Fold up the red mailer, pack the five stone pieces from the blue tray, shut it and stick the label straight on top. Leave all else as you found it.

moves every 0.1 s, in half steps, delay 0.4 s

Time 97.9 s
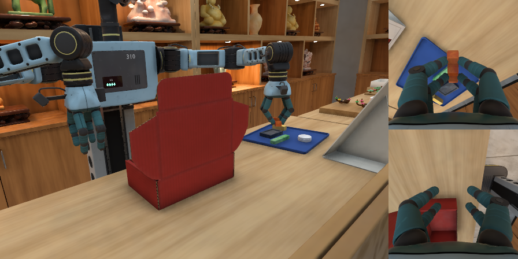C516 R433542395500600500440500580050t518467631i519533631m481533631r481467631e358502400 L560551465501600500400501497014t519514630i519484631m481485631r481515631e540501539

L372498450499438503500
L374498449501444502500
L377498442500462500500
L381498437
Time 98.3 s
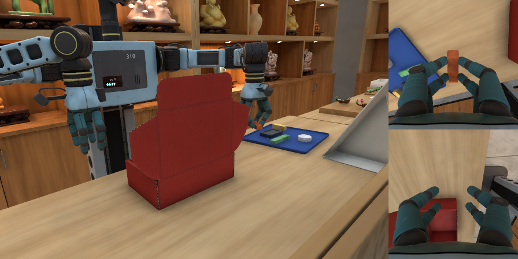C516 R433542395500600500440500580050t518467631i519533631m481533631r481467631e358502400 L539551456501600500408501461014t519514630i519484631m481485631r481515631e540501533

L384498431498494501500
L387498429
L387500429e457494397
L389500428
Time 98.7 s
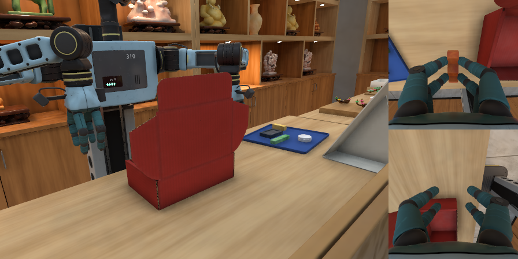C516 R433542395500600500440500580050t518467631i519533631m481533631r481467631e358502400 L521551448501600501420501440014t519515630i519484631m481485631r481515631e539501524

L390504429
L397514432
L425548452
L458584474
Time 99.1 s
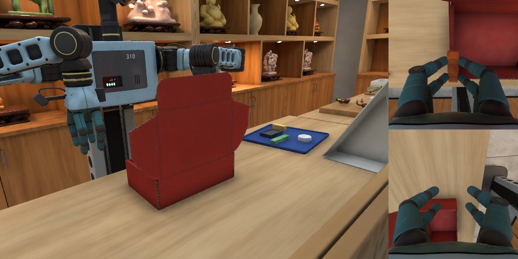C516 R433542395500600500440500580050t518467631i519533631m481533631r481467631e358502400 L502551436500600501421501439014t519515630i519484631m481485631r481515631e534502507

L486608492
L498612501
L502586503
L503554505t500490496i500517492m500517492r500484493
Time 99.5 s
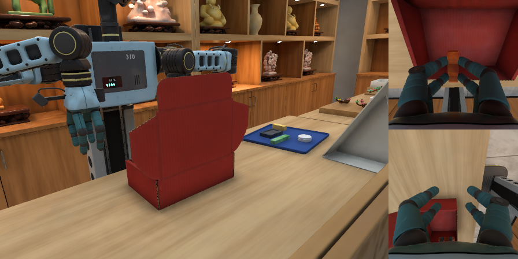C516 R432542394500600500440500580050t518467631i519533631m481533631r481467631e358502400 L485558425501600501421501439014t519515630i519484631m481485631r481515631e523504491

L504524502t500497499i500506498m500506498r500494498
Lt500501500i500499500m500499500r500501500
L502502503t500503500i500497500m500497500r500503500
Lt500503500i500496500m500497500r500504500
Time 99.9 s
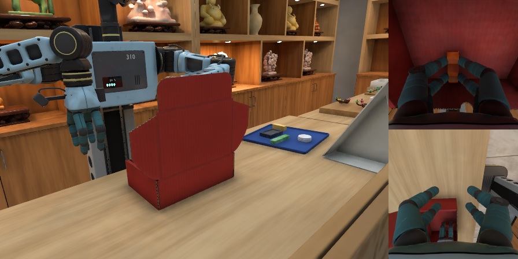C516 R432542395500600500440500580050t518467631i519533631m481533631r481467631e358502400 L485574424500600501421500439014t519515630i519484631m481485631r481515631e522511491

hold
Lm500497500
Lt500502500
hold
